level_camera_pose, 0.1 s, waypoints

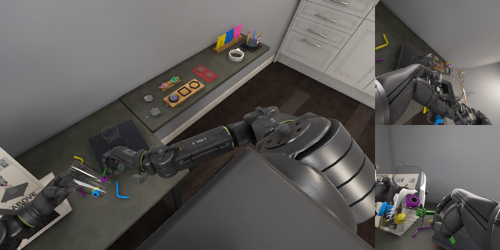R -251 538 217, -72 63 -30, -62 -37 70, 0, tips 14 30 89, 16 43 91, 6 37 52, -9 36 47, -18 35 43. L -292 482 171, 92 -23 31, 19 -44 -88, 68, tips 14 6 105, 17 -79 107, 4 -71 106, -10 -72 102, -23 -73 92. Base. Head -41 54. Camera 701, 0 81 58, 100 0 0
R437634304428563470438463570000t500500500i500500500m500500500r500500500l500500500 L427621293592477531519456412068t500500500i500500500m500500500r500500500l500500500 B500500500 E500500

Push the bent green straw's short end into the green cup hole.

R437633302428563470438463570000t502513494i504485488r501499500 L427621293592478532519456412054t498493502m499503500r500499500l500499500 E501500
